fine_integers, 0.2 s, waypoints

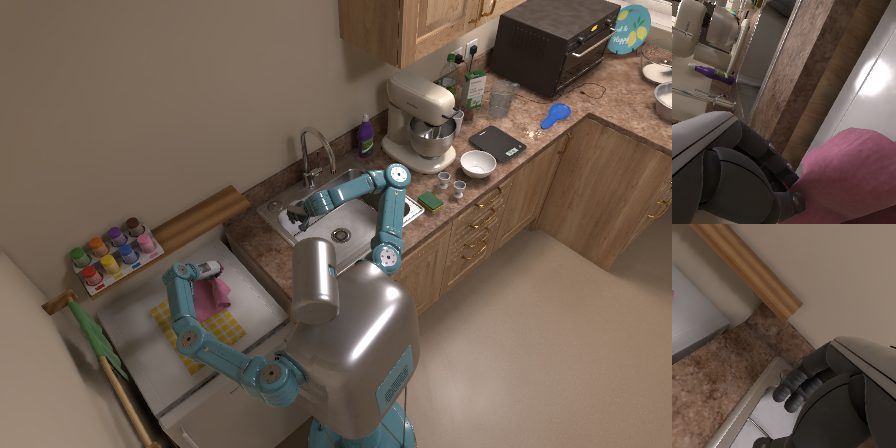R 431 -253 1122, 9 -2 -100, 99 -14 9, 36, tips 15 21 124, 21 72 125, 4 73 125. L 644 26 952, 36 -16 -92, 25 96 -7, 1, tips 15 -40 124, 21 -57 125, 4 -56 125. Base. Camera -425 506 2399, 44 -49 -75, -79 -61 -6
43134,-25346,112171,23188,20133,840,3623,1507,2112,12397,2084,7207,12491,412,7263,12490,64436,2645,95198,3322,27301,-1679,114,1549,-4044,12381,2082,-5689,12523,447,-5628,12453,0,0,0

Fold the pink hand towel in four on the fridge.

43146,-25360,112161,23190,20136,840,3609,1521,2110,12399,2097,7147,12517,415,7270,12486,64166,1344,95174,3328,27340,-1721,0,1562,-4659,12160,2044,-5082,12317,457,-5410,12343,0,-1,0
